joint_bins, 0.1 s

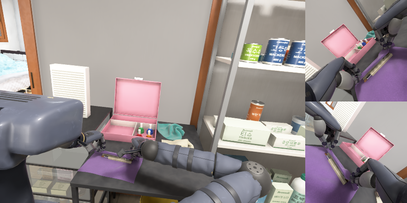R joints 117 68 -112 135 44 -55 72, 509 -197 44, 36 9 -93, 90 22 37, 0, tips 16 41 126, 27 49 125, 7 49 126, -10 43 56, -22 42 51. L joints 103 30 -96 117 43 -59 75, 537 -34 47, 32 -18 -93, -80 47 -37, 0, tips 16 -43 123, 25 -53 125, 3 -48 122, -10 -43 56, -22 -41 51. Torso joints 452. Base. Camera -154 -187 545, 94 -10 -33, -7 -99 9

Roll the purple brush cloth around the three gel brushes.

125 130 128 132 120 127 133 0 128 128 128 128 128 128 128 128 128 128 128 128 128 128 128 126 129 128 132 122 127 132 0 128 128 128 128 128 128 128 128 128 128 128 128 128 128 128 128 128 128 128
